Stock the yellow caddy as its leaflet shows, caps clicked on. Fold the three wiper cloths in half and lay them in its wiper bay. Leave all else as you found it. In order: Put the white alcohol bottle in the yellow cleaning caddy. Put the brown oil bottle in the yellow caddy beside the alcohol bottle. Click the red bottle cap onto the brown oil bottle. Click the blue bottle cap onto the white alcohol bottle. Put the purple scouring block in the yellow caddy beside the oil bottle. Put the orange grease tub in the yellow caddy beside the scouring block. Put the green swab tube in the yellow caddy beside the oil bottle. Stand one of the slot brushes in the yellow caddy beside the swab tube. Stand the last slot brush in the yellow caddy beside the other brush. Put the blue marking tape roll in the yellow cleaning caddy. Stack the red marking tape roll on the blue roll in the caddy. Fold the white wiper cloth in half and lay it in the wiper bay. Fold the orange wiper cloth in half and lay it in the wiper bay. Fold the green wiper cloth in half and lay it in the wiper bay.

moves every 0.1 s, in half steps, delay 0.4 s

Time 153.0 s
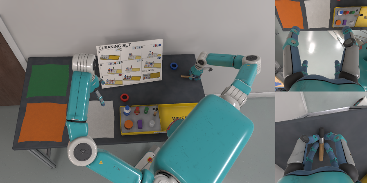C560 R630837475500600500425500434020t500485624i518500624m500519623r484500624e680747438 L470715367500600500566500575126t500573623i573500623m500427623r427500623e473694303

hold
hold
R500494500i480500488m500479488
R500488500
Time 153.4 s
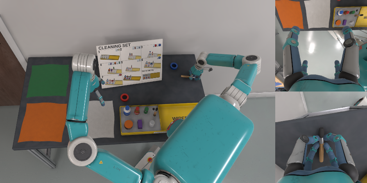C560 R630837475500600500425500434016t500487622i516500622m500516622r486500622e680747438 L470715367500600500566500575126t500573623i573500623m500427623r427500623e473694303

R502484499
R502482499
R502480499
R502478499
R502480499
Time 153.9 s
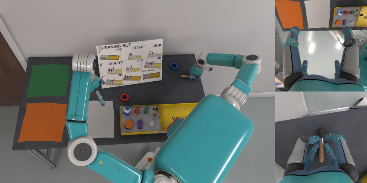C560 R630836475500600500425500433016t500487622i515500622m500516622r486500622e680746438 L470715367500600500566500575126t500573623i573500623m500427623r427500623e473694303

R502480499
R502480499
R501480497
R502482499
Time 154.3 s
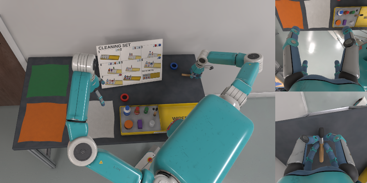C560 R630832475500600500425500433016t500487622i515500622m500516622r486500622e681743438 L470715367500600500566500575126t500573623i573500623m500427623r427500623e473694303

R500486500
hold
hold
hold
